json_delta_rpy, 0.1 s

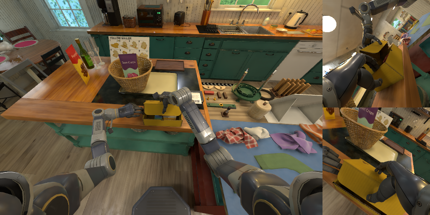R 578 -9 149, 3 25 -97, 99 9 6, 77, tips 16 -1 124, 24 91 125, 6 91 125, -10 40 65, -21 39 59. L 568 138 77, 37 -62 -69, -4 73 -68, 30, tips 15 -24 124, 24 -70 125, 6 -69 125, -10 -40 66, -21 -39 60. Base. Head 0 49. Camera 110 1 678, 65 0 -76, 0 -100 0

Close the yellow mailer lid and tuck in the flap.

{"right": {"position": {"x": 0.7, "y": -0.2, "z": -4.8}, "rotation": {"roll": 0.2, "pitch": -0.7, "yaw": 0.0}, "grip": 0.63, "thumb": {"thumb_x": -0.1, "thumb_y": 1.6, "thumb_z": 1.0}}, "left": {"grip": 0.29}}
